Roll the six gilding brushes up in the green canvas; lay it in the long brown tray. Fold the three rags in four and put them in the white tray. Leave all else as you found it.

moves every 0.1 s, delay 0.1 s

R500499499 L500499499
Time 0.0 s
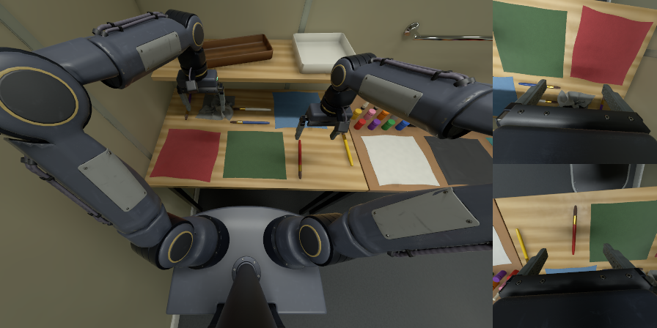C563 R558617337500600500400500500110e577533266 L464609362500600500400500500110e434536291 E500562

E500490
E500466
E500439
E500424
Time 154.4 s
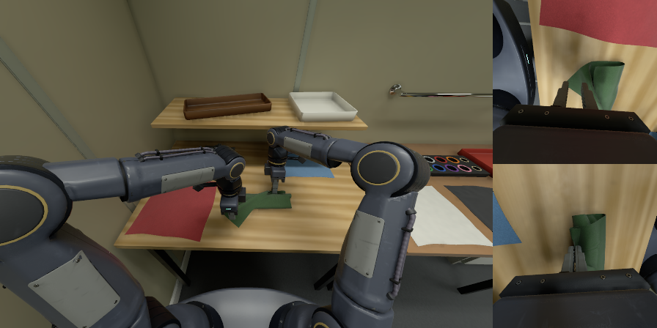C543 R528630357500597476498476403001e564549305 L488622327500600500502500600022e435535278 E500542

L502500500500494500500
L503501500500488500500
L505502501500484500500
L505503501500482500500
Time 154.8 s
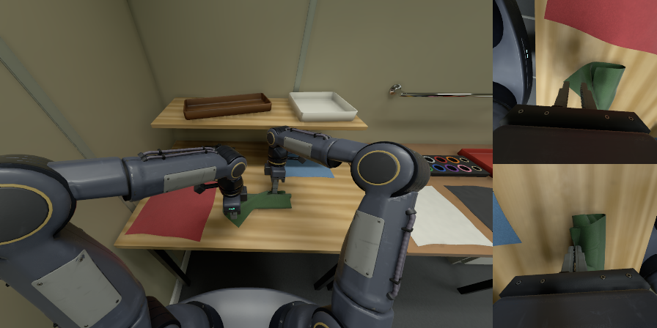C543 R528630357500597476498476403001e564549305 L490623328500600500489500599021e435535279 E500542

L505503501500481500500
L505503501500481500500
L505504501500481500500
L505504500501480500500
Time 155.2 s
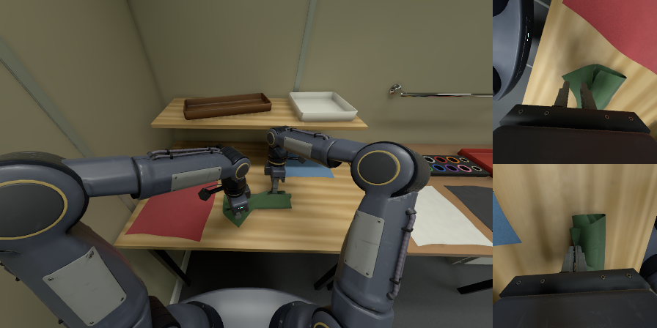C543 R528630357500597476498476403001e564549305 L492625329500600500459500591021e439535281 E500542

L504504500501480500500
L503505500500481500500
L503505500500482500500
L503505500500484500500
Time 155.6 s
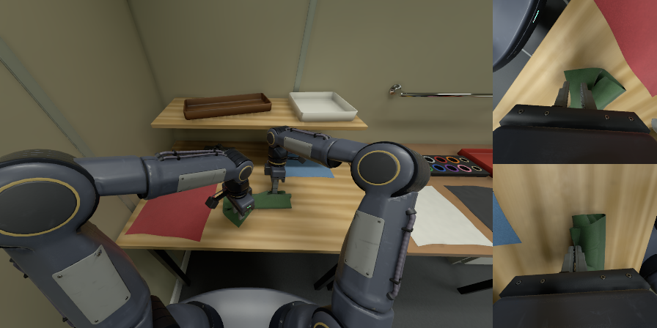C543 R528630357500597476498476403001e564549305 L493627329500600500437500578021e441535281 E500542

L503505500500487500500
L502506500500491500500
L501507500500492500500
L501507499500493500500
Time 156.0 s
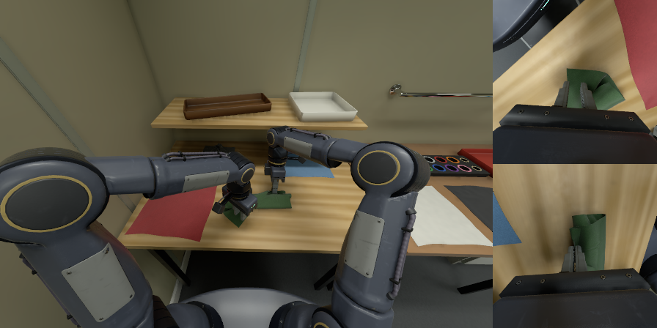C543 R528630357500597476498476403001e564549305 L495630329500600500423500564021e443535283 E500542

L501506499500494500500
L501504499
L500504500
L500504499
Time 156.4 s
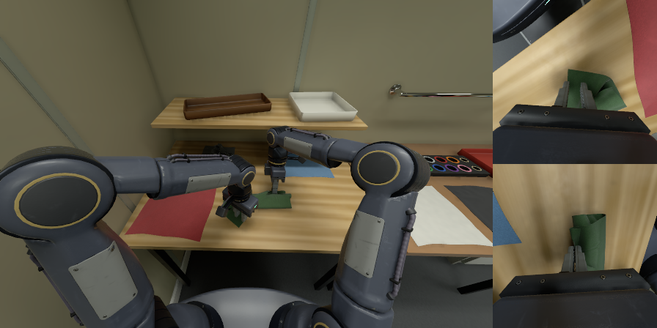C543 R528630357500597476498476403001e564549305 L495632329500600500420500559021e444535284 E500542

L499503499
L500502499
L500502499
hold
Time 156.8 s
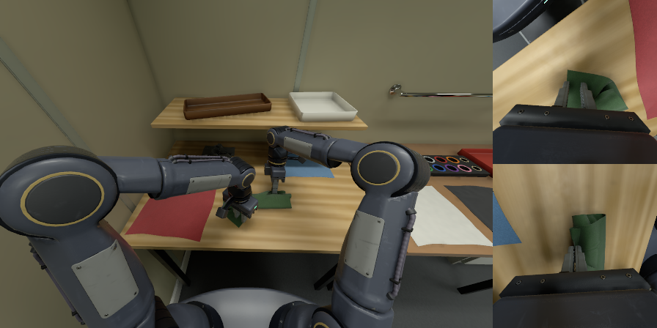C543 R528630357500597476498476403001e564549305 L495633329500600500420500560021e445535284 E500542

hold
L500501499500499500500
hold
hold
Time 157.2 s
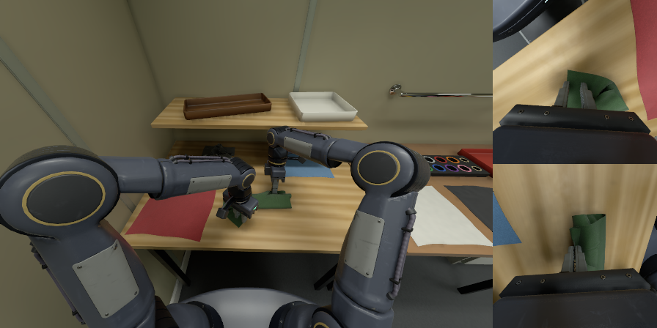C543 R528630357500597476498476403001e564549305 L495634329500600500419500559021e445535284 E500542

L499501500500500500497
hold
L500500499
hold
L500501499501500500497
hold
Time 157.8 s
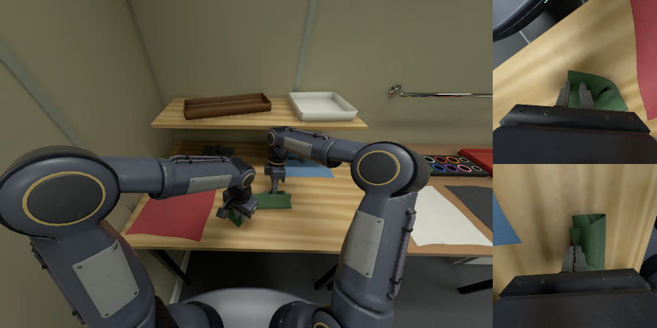C543 R528630357500597476498476403001e564549305 L495633329500600500419500559015e445535284 E500542

L499500499500500500497
hold
L500501500500500500497
hold
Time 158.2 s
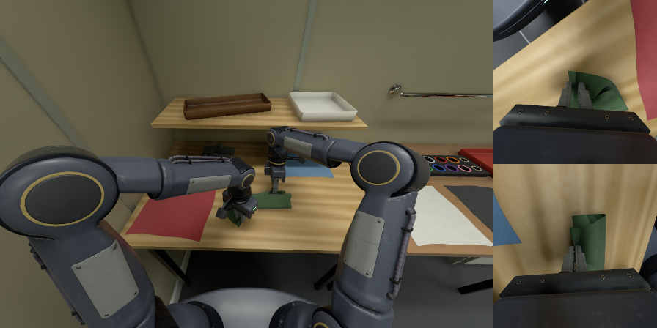C543 R528630357500597476498476403001e564549305 L495633329500600500419500559009e445535284 E500542

L500500499500500500497
hold
L499501499500500500497
hold
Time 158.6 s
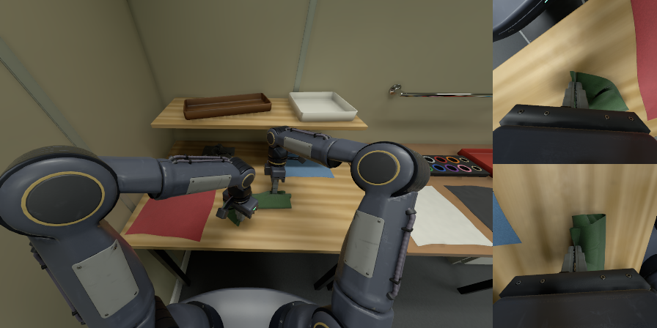C543 R528630357500597476498476403001e564549305 L495633329500600500419500559002e445535284 E500542

hold
L499500499500500500507
L499500500
hold
L499501500
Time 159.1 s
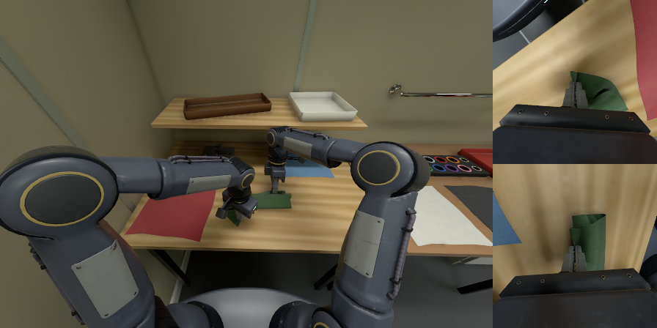C543 R528630357500597476498476403001e564549305 L495633330500600500419500559002e444535284 E500542

hold
L498500500
hold
hold
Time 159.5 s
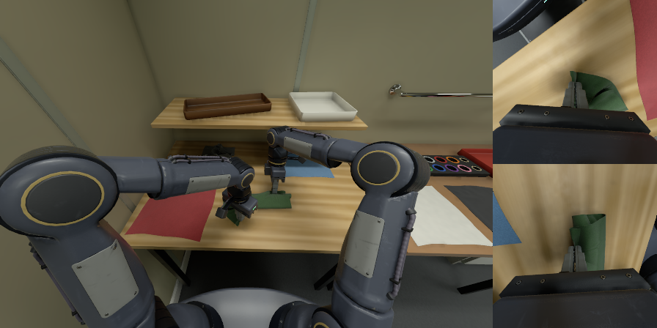C543 R528630357500597476498476403001e564549305 L494633330500600500419500559002e444535284 E500542

L499501500
hold
hold
L499500500
hold
